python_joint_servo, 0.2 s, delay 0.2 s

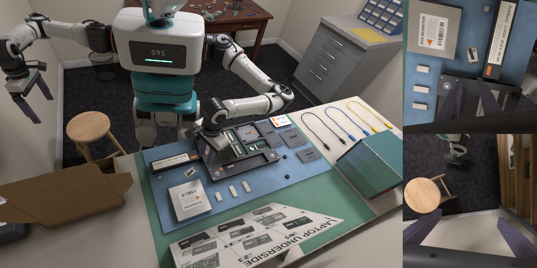R joints 105 116 -94 129 -89 101 -82, 230 -480 977, 0 0 -100, 100 9 0, 128. L joints 74 47 -70 113 -97 102 14, 416 201 952, -1 0 -100, -76 -65 0, 35. Torso joints 384. Base. Camera 851 117 1631, -63 8 -77, 0 100 9
right.servo_j([1.829, 2.017, -1.643, 2.247, -1.558, 1.761, -1.428])
right.gripper.move(0.128)
left.servo_j([1.286, 0.817, -1.218, 1.974, -1.691, 1.784, 0.241])
left.gripper.move(0.035)
torso.move(0.384)
base.move(0.000, 0.000, 0.000)

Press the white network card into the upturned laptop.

right.servo_j([1.829, 2.018, -1.643, 2.247, -1.556, 1.761, -1.428])
left.servo_j([1.275, 0.644, -1.260, 1.850, -1.760, 1.753, 0.340])
